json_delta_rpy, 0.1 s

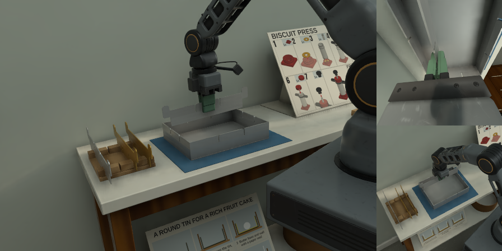R 529 0 91, -1 -3 -100, -96 27 0, 1. Base. Camera -149 638 374, 73 -60 -34, -66 -75 -8

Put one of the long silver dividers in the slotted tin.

{"arm": {"position": {"x": -0.2, "y": 0.2, "z": -1.6}, "rotation": {"roll": 0.0, "pitch": 0.0, "yaw": 0.3}, "grip": 0.00}}
